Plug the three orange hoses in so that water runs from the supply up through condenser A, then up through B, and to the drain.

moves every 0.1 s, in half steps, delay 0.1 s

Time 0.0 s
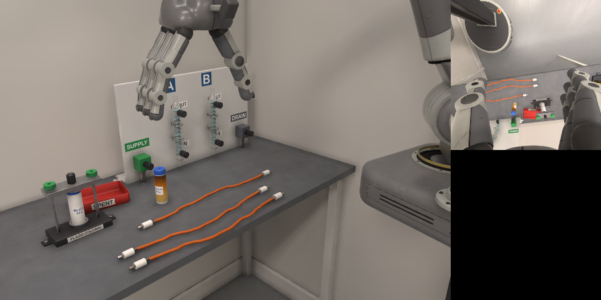C521 R489530406500600500414500449152t500408676i530590678m500590678r470590678e582457439

hold
Ri500503499r500503499
Ri500513494r500513494
Ri500520490r500520490
Ri500528482r500528482
Ri500522485r500522485
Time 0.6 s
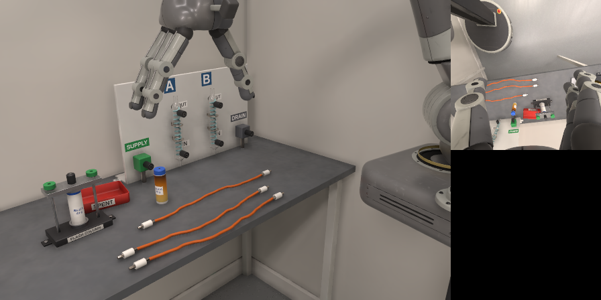C521 R489530406500600500414500449152t500408676i530605672m500590678r470605672e582457439

Ri500515489r500515489
Ri500508494r500508494
hold
Rt500501500m500499500
R505508513500504500500t500509500m500491500
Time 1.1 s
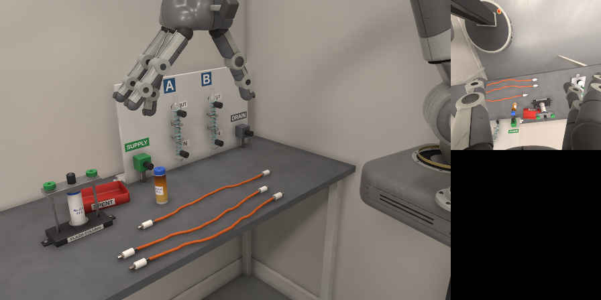C521 R489530406500600500414500449152t500407676i530624657m500590678r470624657e582457439

R514520531500508500500t500512500m500488500
R522534554500512500500t500511500m500489500
R530544573500518500500t500509499m500490499
R534550582500522500500t500508499m500489499
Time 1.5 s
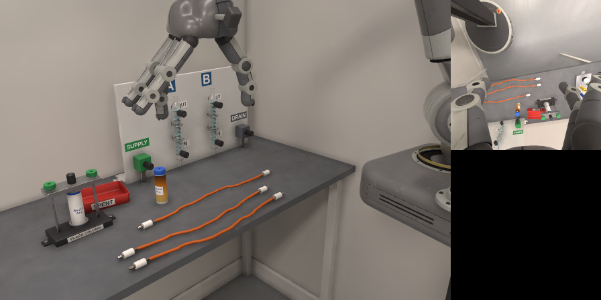C521 R492534413500600500411500454137t500418676i530624658m500579679r470624658e586455440

R536552583500522500500t500507500m500489500
R536552583500520500500t500507500m500488500
R534552582500520500500t500507500m500487500
R535552584500520500500t500507500m500488500
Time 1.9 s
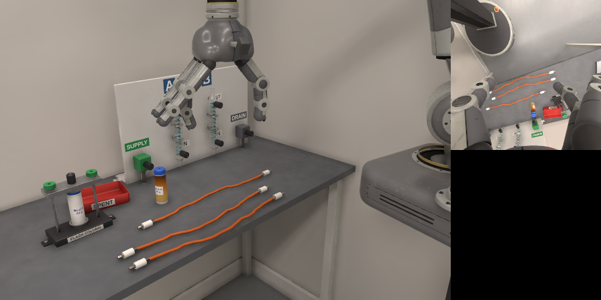C521 R499546431500600500405500469116t500426676i530624658m500566678r470624658e595453440

R535552584500520500500t500508500m500488500
R535552581502522499500t500508500m500488499
R534552582502522499500t500509500m500488495
R534554582500520500500t500510500m500488489
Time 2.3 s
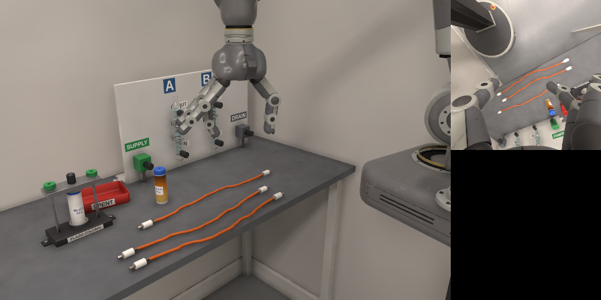C521 R507558450500600500401500485094t500434676i530624658m500551678r470624658e599452442

R535552584500520500500t500510499m500487483
R532544572502518499500t500510500m500489487
R523534551503514501500t500509499m500489492
R513520530503508501500t500512493m500491498
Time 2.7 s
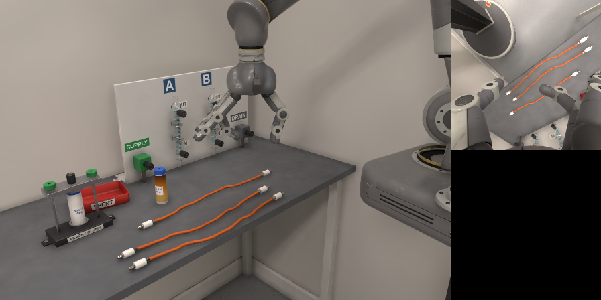C521 R515569468500600499400500500066t500445676i530624658m500534662r470624658e598453445

R505506513t500512489m500494500
R501502502500500500500t500512485m500496500
Rt500513487
Rt500510491
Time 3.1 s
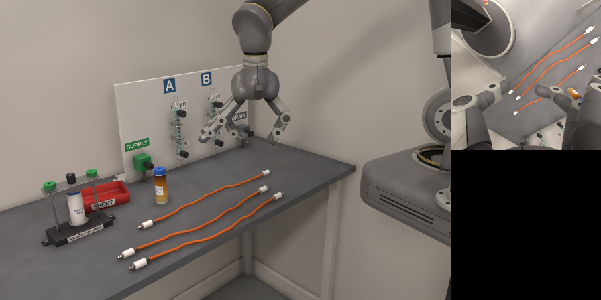C521 R516572472500600500400500504044t500459667i530624658m500526660r470624658e598453446

R500498500t500508496
Rt500505499
Rt500494504m500498499
Rt500503501m500500499
